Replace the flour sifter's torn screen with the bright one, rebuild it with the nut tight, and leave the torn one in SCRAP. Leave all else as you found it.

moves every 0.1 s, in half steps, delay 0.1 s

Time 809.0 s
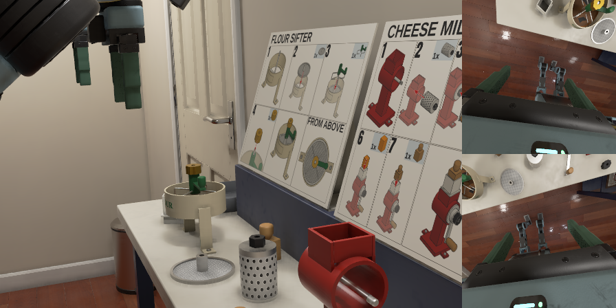C511 R463518453501600500531499405110e456488381 L423515547501600499532499405110e374492598

hold
B505501502
B517504505
B530507508
B534508510
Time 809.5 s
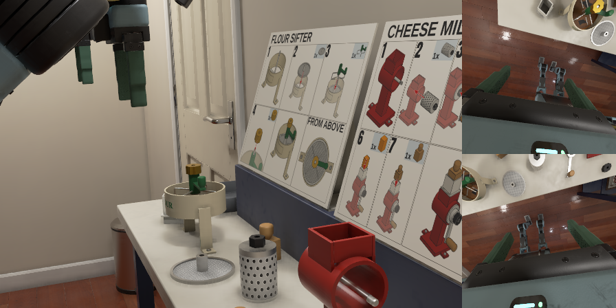C511 R466518456501600500532499405110e460488384 L425514549501600500533499405110e376492600

B527506508
hold
hold
hold
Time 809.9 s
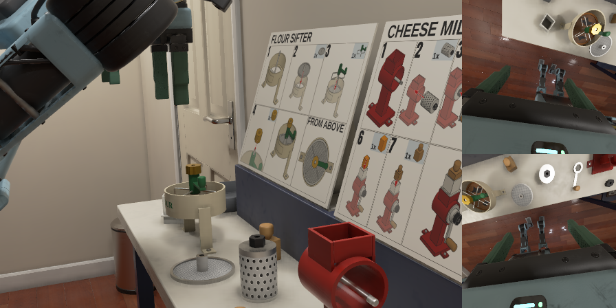C511 R477519465500600499534499406110e471488392 L434515557500600499534499406110e383492606

hold
hold
hold
hold
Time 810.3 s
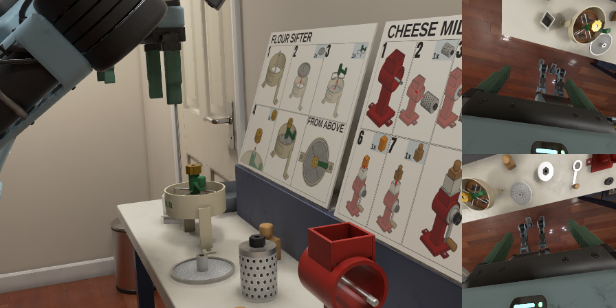C511 R476518464501600499534499406110e470488391 L433515556500600499534499406110e382492606

hold
hold
hold
L524516487500500500460
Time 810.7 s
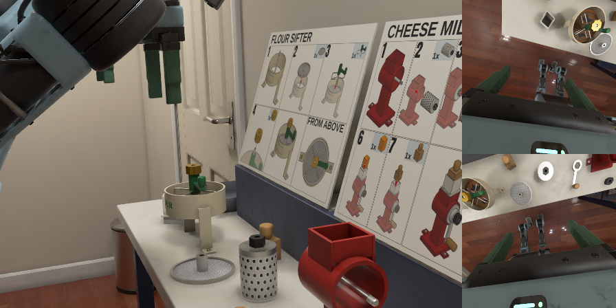C511 R475518464501600500534499406110e470488392 L433515556501600499534499406110e382492606

L546532473500500500460
L565546462500500500460
L577554454500500500460e566498469
L583558452500500500471
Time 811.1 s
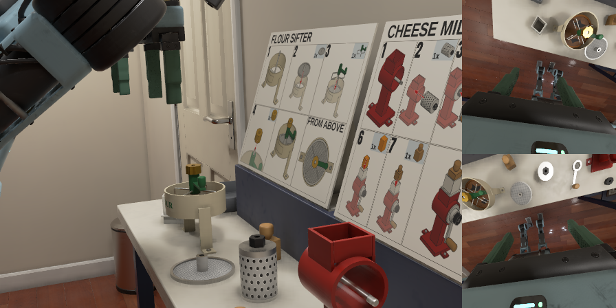C511 R475518463501600499534499406110e470488392 L444523550500600499534499406070e390492603

L583558452
L583558452
L583558452
L583560452502500499500e569514448
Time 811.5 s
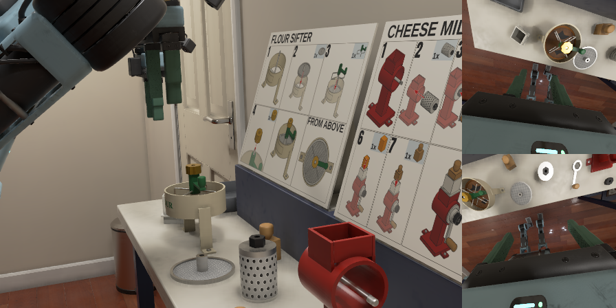C511 R475518464501600499534499406110e470488392 L462535539500600499534499406048e407494595

L577558454e563516447
L561554463e549522459
L541548477e534520472
L519534491
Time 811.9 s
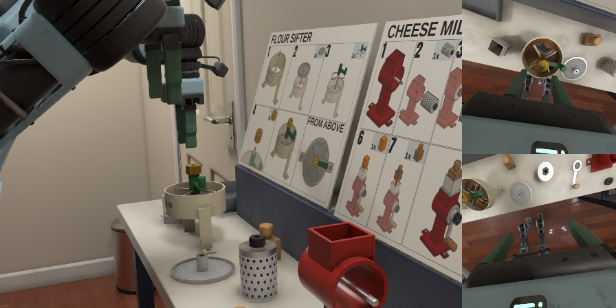C511 R476518463501600499534499406110e470488392 L477548530500600500534500406048e421498584

L506516498
L500508500
L500502500500500500500
hold
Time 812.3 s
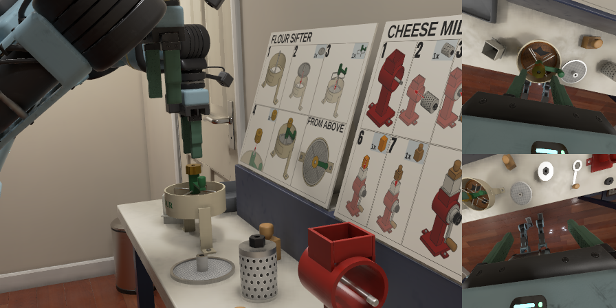C511 R475518464501600500534499406110e470488392 L478551530500600500534500406048e423500583

hold
hold
L500510500500486500500
L500522500500472500500
L498528501500466500500
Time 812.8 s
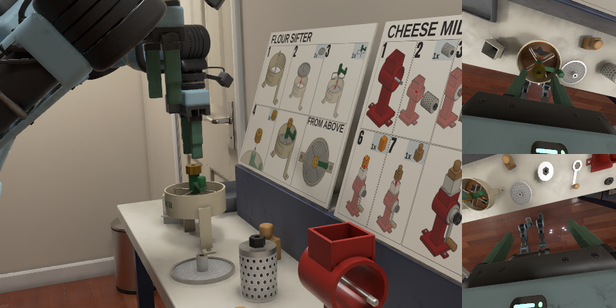C511 R475518464501600500534499406110e471488392 L478552529500600500538500408048e423500583

L498526501500466500500
L500524500500468500500
L500520500500470500500
L500512500500482500500
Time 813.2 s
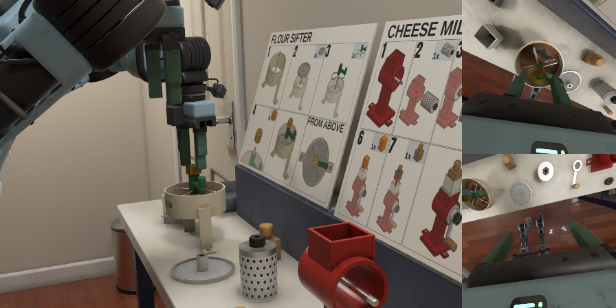C511 R475518464501600500534499406110e471488392 L478558530500600500561500420048e423502583

hold
hold
L500500500500500500460
L500500500500500500460
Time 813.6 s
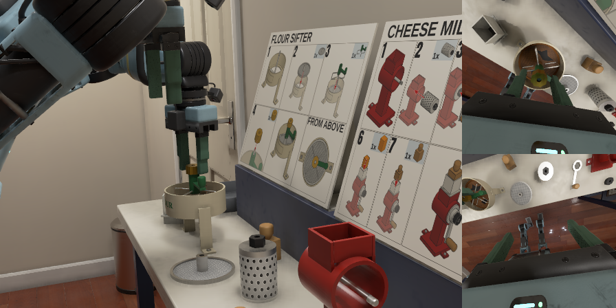C511 R475518464501600500534499406110e471488392 L478560530500600500567500426048e423502583

L500500500500500500460
L500500500500500500466
hold
hold
L500500500500492500500
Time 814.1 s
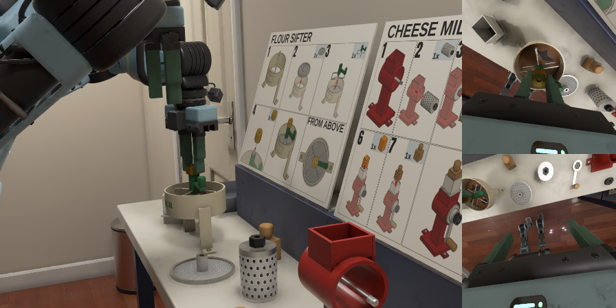C511 R475518463501600500534499406110e470488392 L478560530500600500567500426027e423502583

L500500500500456500500e498486494
L500498500502414499500
L500498500502396499500
L500498500502394499500e494474490
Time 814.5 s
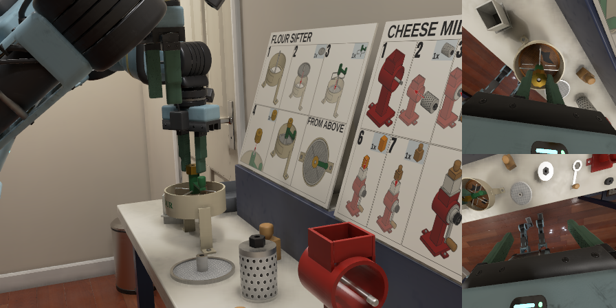C511 R475518464501600500534499406110e470488392 L478560530500600500587500451027e423500583

L500498500502394499500
L500498500502394499500
L500498500502394499500e492472485
L502496499502394499500
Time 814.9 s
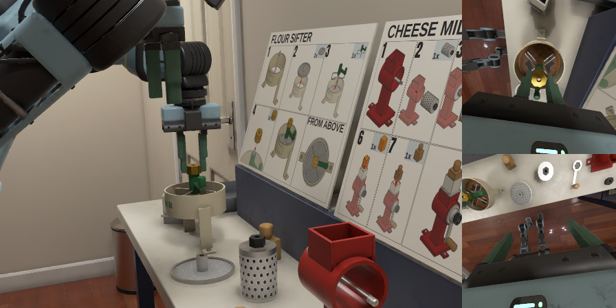C511 R475518464501600499534499406110e470488392 L478560530500600499595501530027e422495581

L502496499502396499500
L502496499502396499500e494470478
L500496500503394500500
L500496500503394500500
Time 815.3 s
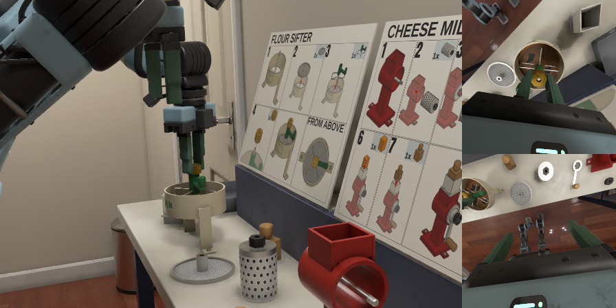C511 R475518464501600499534499406110e470488392 L478560530500600499545501590027e420489578

L500496500503396500500e492468473
L500496500503400500500e493474477
L500494500503400500500e498486486
L500494500503400500500e502498496
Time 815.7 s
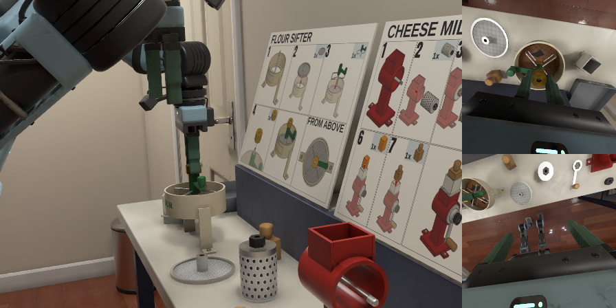C511 R475518464501600499534499406110e471488392 L478560530500600499467501594027e418484573

L500494500503400500500
L500494500503400500500e500496494
L500494500503400500500e503504503
L500494500501400502500
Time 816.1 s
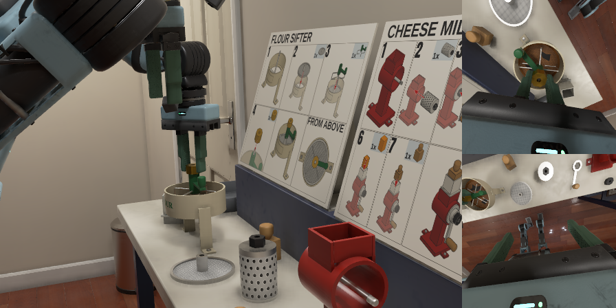C511 R475518463501600500534499406110e470488392 L478559530500600499411501546027e418483573

L500494500501398502500e495484483
L500494500501396502500
L500494500501424502500
L500494500501466502500
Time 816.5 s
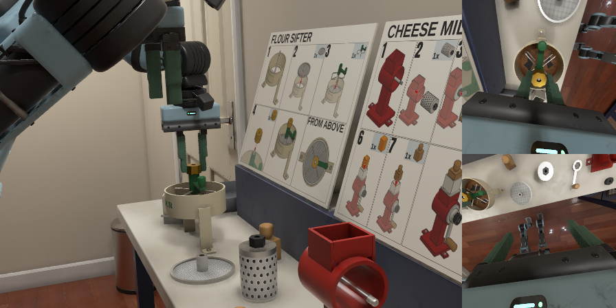C511 R475518463501600499534499406110e471488392 L478559530500600499405500470027e417481570

hold
hold
L500494500501500502512
hold
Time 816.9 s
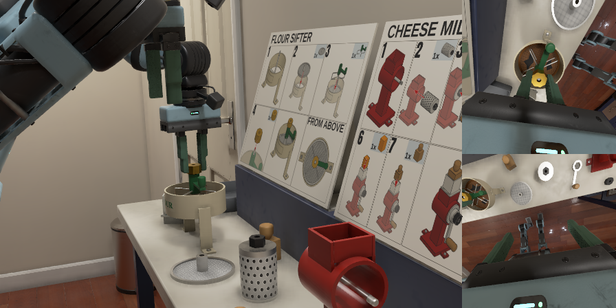C511 R475518464501600500534499406110e470488392 L478559530500600499410500455027e417480569

hold
hold
L500502500500510500500
L499502498500548500500e514542541
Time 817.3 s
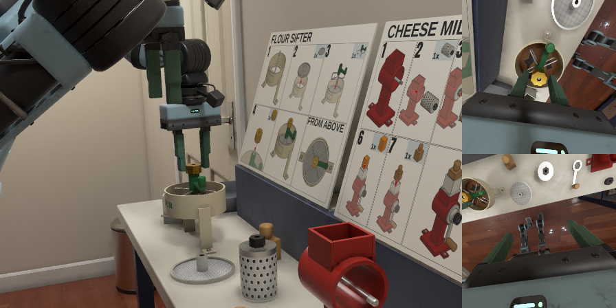C511 R475518463501600500534499406110e470488392 L479558530500600500410500455039e417479569

L497502500500586500500e523576565
L501504504498600501500
L501502504498602501500
L500498500500602500500
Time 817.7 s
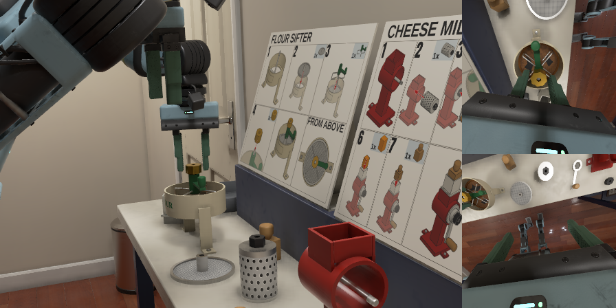C511 R476518464501600499534499406110e471489392 L478559530500600500400500508039e420491578

L499500498500600500500
L499502498500602500500
L500502500500604500500
L500502500500602500500
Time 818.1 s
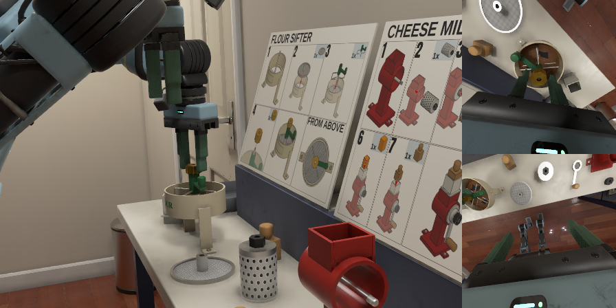C511 R475518463501600500534499406110e470488392 L478559530500600500435500576039e422497581

L500500500500602500500e505516506
L500500500500602500500
L500502500500602500500
L500502500498602501500
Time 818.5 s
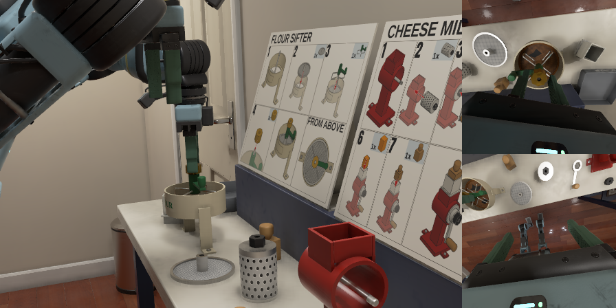C511 R475518463501600500534499406110e470488392 L478559530500600500509500600039e423501583

L500500500500602503500
L500500500500602500500e504512502
L502500499500602500500
L500500500500602500500e501506502
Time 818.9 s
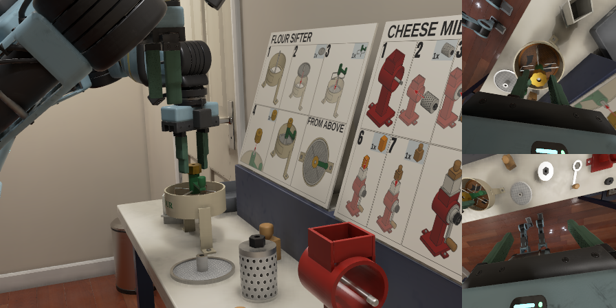C511 R475518464501600500534499406110e471488392 L478559530500600500577500564039e424505584

L500502500500602500500
L500500500498602501500
L500502500498602501500e504514502
L500502500500600500500
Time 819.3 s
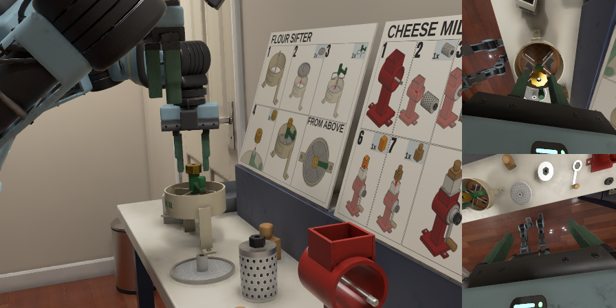C511 R475518464501600500534499406110e470488392 L478559530500600500600500491039e425508585

L500500500500602500500
L500500500500602500500
L500500500500602500500e503508500
L500500500501602502500
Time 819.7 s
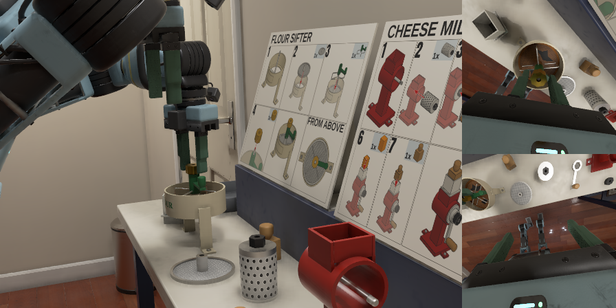C511 R475518463501600500534499406110e470488392 L479559530500600500565499424039e426512586

L500500500501604502500
L500502500498602501500
L500500500498592501500
L500500500500554500500
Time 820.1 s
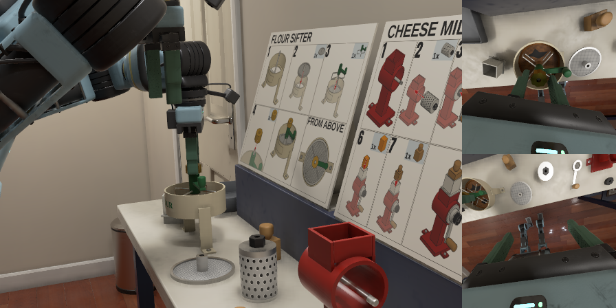C511 R475518463501600500534499406110e470488392 L478559530500600500492500400039e426514586

L500500500500518500500
hold
L500500500500500500461
hold
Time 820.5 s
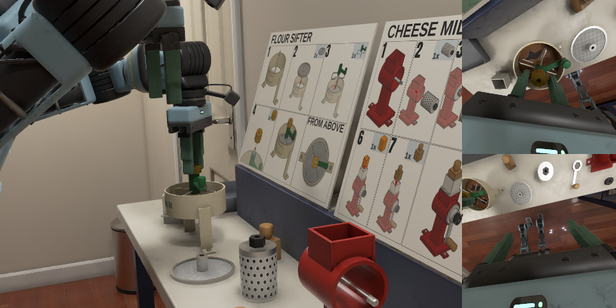C511 R475518463501600500534499406110e470488392 L478559530500600500467500405039e427516586

hold
hold
L500500500500488500500
L500500500500450500500e497490500
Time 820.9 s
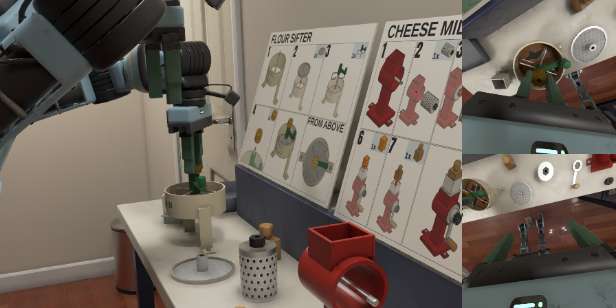C511 R475518464501600500534499406110e471488392 L478559530500600500467500405027e427516586

L500500500502412499500
L500500500502396499500
L500498500502394499500e496482498
L500498500502394499500
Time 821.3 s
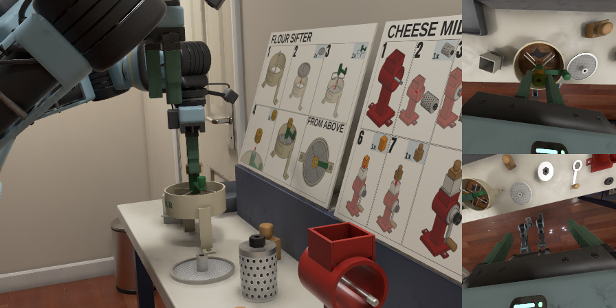C511 R475518464501600500534499406110e470488392 L478559530500600499523499403027e426514586

L500498500502394499500
L500498500503394500500e496480495
L500498500503394500500
L500498500503392500500
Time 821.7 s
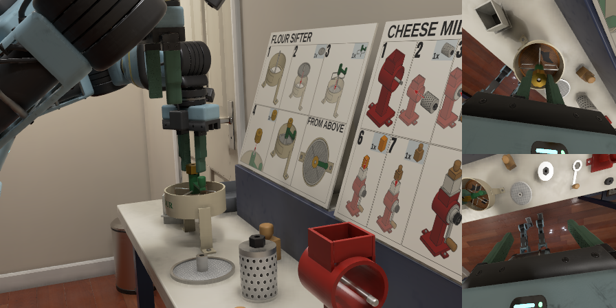C511 R475518464501600499534499406110e471488392 L478559530500600499587500450027e425510585

L500498500503394500500e495476494
L500498500503394500500
L500496500503394500500
L500496500503394500500
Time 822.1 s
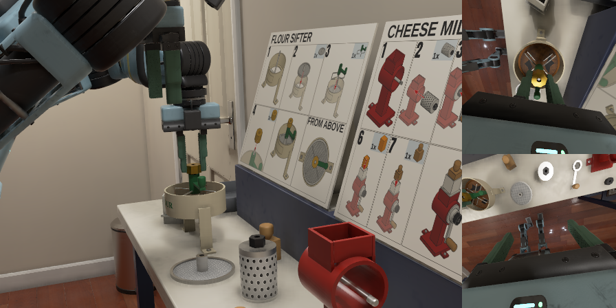C511 R475518464501600500534499406110e470488392 L478559530500600499596500529027e424506585

L500496500503394500500
L500496500503394500500e496476490
L500496500503392500500
L500496500501394502500e495474488
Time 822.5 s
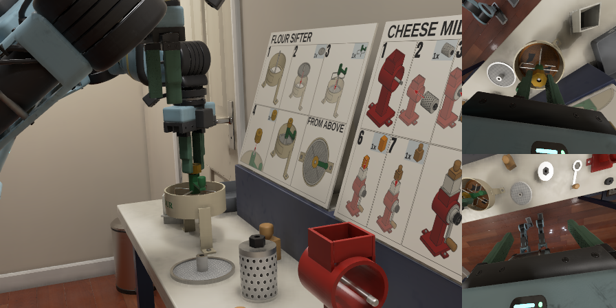C511 R475518464501600500534499406110e470488392 L478559530500600499545500589027e423502584

L500496500503394500500
L500494500503394500500
L500494500501394502500e494472487
L500494500503392500500
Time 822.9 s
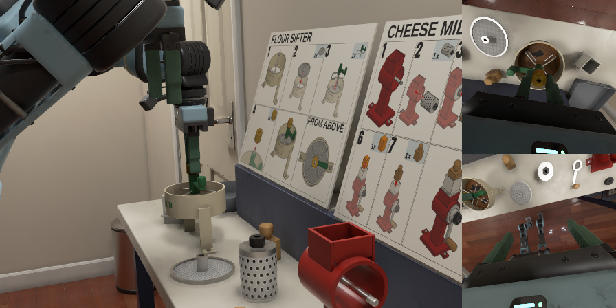C511 R475518464501600499534499406110e470488392 L478559530500600499466501594027e422497582

L500494500503394500500
L500494500502394499500
L500494500503394500500e493470480
L500494500501394502500
